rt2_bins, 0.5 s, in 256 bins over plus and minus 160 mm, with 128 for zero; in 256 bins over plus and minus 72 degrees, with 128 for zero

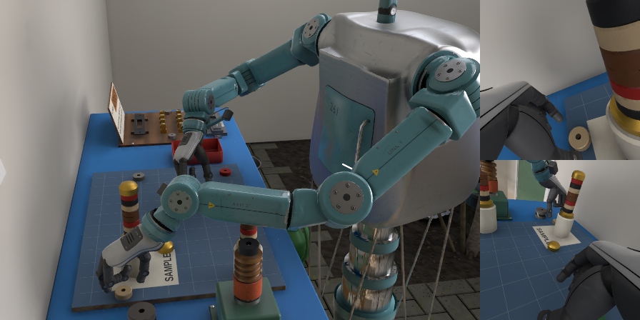R 432 -151 80, -20 38 -90, 88 47 1, 31, tips 15 15 124, 15 78 125, 6 43 74. L 671 116 52, 2 -21 -98, -99 -11 0, 31, tips 15 -15 124, 15 -78 125, 6 -43 74. Base. Camera 784 953 696, -35 -84 -42, -93 38 1

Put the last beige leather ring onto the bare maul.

0 121 94 109 127 128 126 174 128 128 128 128 128 128 128 128 128 128 128 128 128 128 128 172 128 128 128 128 128 128 128 128 128 128 128 128
